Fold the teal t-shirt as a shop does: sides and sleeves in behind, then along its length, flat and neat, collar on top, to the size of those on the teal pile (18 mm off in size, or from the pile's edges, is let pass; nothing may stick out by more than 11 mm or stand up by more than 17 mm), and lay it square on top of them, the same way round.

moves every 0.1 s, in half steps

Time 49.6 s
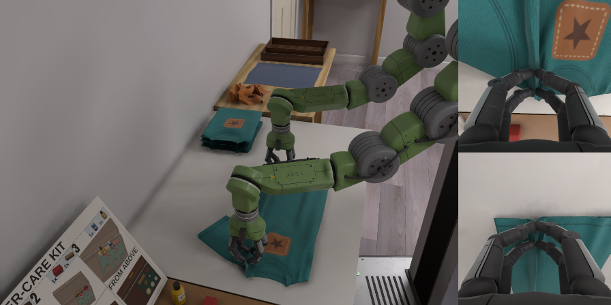C535 R535722548500600500596500471000t518496642i518507645m482508645r482493644e611651558 L505723449500600500596500471000t519507645i518492645m482492645r482508645e581649457

R510480498i500461468 L512478496
R512480498i500460468 L514482496
R514480498 L514480496
R514486498 L514484496
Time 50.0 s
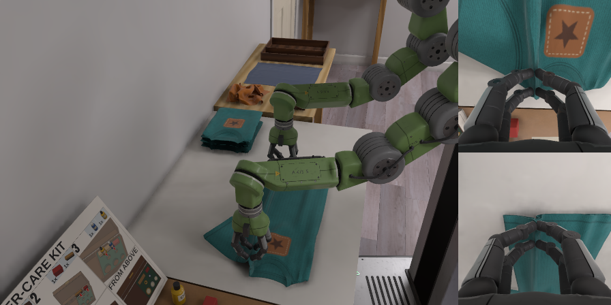C535 R537718547500600500596500471000t519497642i518508645m482508645r482493644e614651558 L508718448500600500596500471000t519507645i518492645m482492645r482508645e584650457

R512488496 L512488498
R510494497i500459467 L508492499
hold
hold
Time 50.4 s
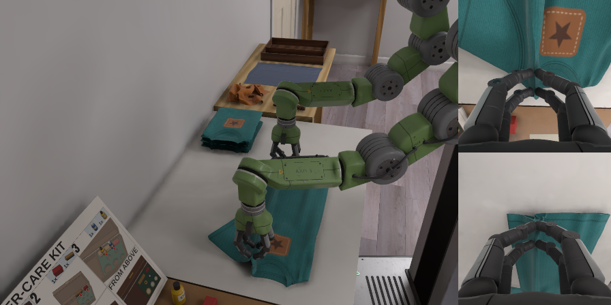C535 R539716547500600500596500472000t518497642i518507645m482508645r482493644e615650559 L509717448500600500596500471000t519507645i518492645m482492645r482508645e586650457

hold
hold
hold
hold
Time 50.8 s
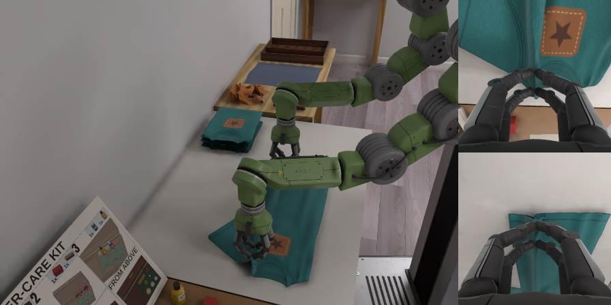C535 R538716547500600500596500472000t518496643i518506645m482508645r482493644e615650559 L509717448500600500596500471000t519507645i518492645m482492645r482508645e586650457

hold
R502498502
hold
hold
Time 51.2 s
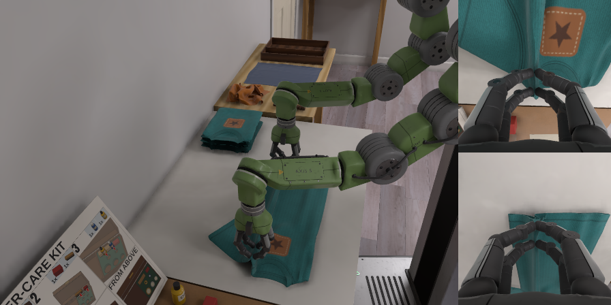C535 R539716546501600500596499471000t518497642i518507645m482508645r482493644e615650559 L509717448500600500596500471000t519507645i518492645m482492645r482508645e586650457

hold
hold
hold
hold
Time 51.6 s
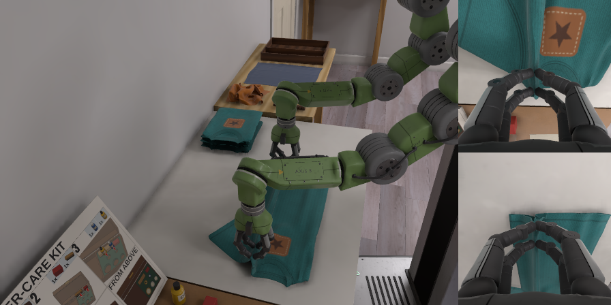C535 R538716547500600500596500472000t518497642i518507645m482508645r482493644e615650559 L509717448500600500596500471000t519507645i518492645m482492645r482508645e586650457

hold
hold
Rt497526482
Ri500461469
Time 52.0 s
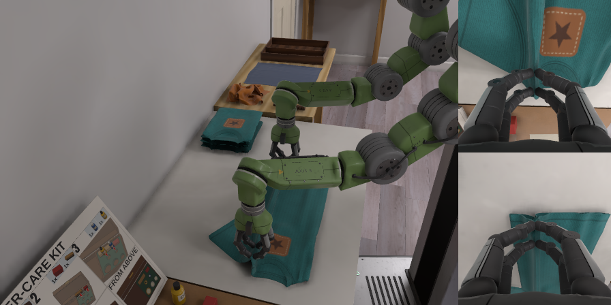C535 R538716547500600501596500472000t519495643i518507645m482508645r482493644e615650558 L509717448500600500596500471000t519507645i518492645m482492645r482508645e586650457

hold
Ri500460468
Rt500524484
hold
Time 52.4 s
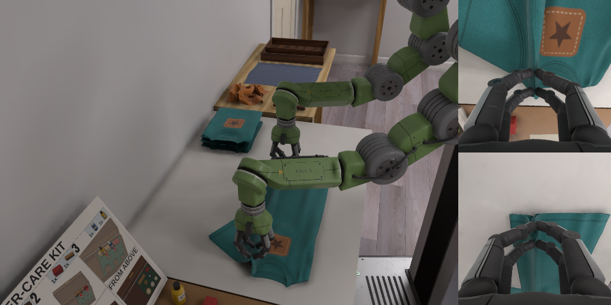C535 R538716547500600500596500471000t518497642i518508645m482508645r482493644e615650559 L509717448500600500596500471000t519507645i518492645m482492645r482508645e586650457

hold
hold
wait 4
R500502502
R498504502m500459469r500540469
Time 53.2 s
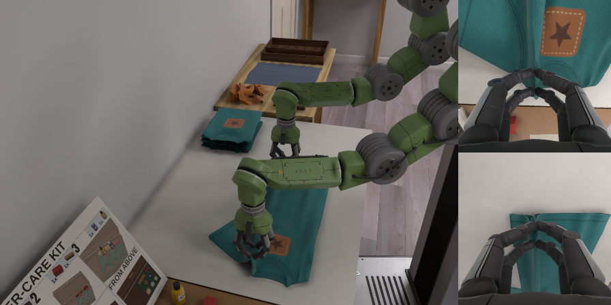C535 R538716547500600500596500471000t518497642i518508645m482508645r482493644e615650559 L509717448500600500596500471000t519507645i518492645m482492645r482508645e586650457

R498504500t500517490i500468478m500467479r500532479
R498504500t500502500i500488494m500488495r500511495
R498506502t500485504i500510501m500509502r500489502
R498504502t500488504i500507501m500506502r500492502
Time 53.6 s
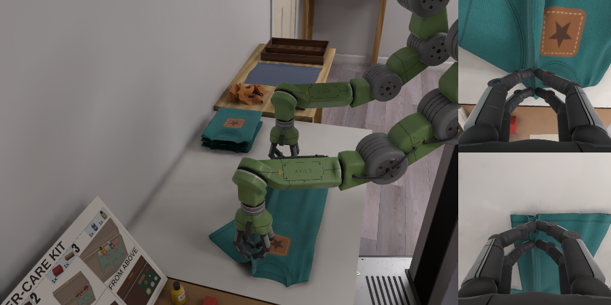C535 R537718547500600500596500471000t519494644i518509646m482508645r482492645e614651558 L509717448500600500596500471000t519507645i518492645m482492645r482508645e586650457

Rt500483504i500513501m500514502r500485502
R500500500t500486501i500514501m500515501r500485501
Rt500486500i500515500m500516500r500485500
Rm500510500
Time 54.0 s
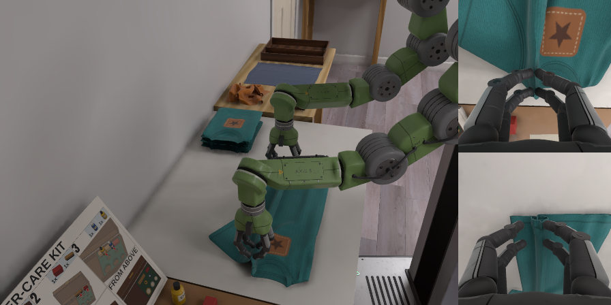C535 R537718547500600500596500471034t519474647i518524647m482524647r482475647e613651558 L509717448500600500596500471000t519507645i518492645m482492645r482508645e586650457

Rt500496500
hold
hold
hold
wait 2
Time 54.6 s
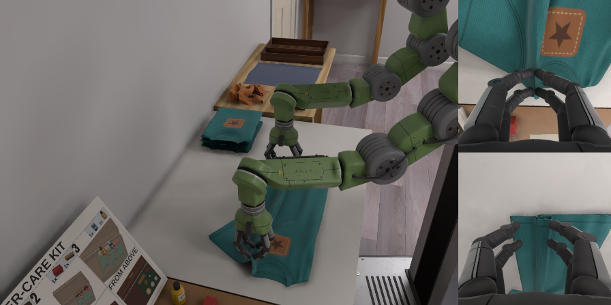C535 R537718547500600500596500471044t519470647i518530646m482529647r482470646e613651558 L509717448500600500596500471000t519507645i518492645m482492645r482508645e586650457

R488498504t500497500i500503500m500504500r500497500
R473498508
R463500512
R460502514
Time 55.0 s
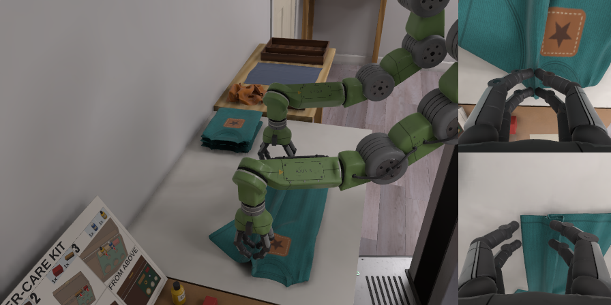C535 R530718549500600500596500471049t519467647i518532646m482533647r482467646e608650558 L509717448500600500596500471000t519507645i518492645m482492645r482508645e586650457

R462504514
R467504511
R473506508
R479508505
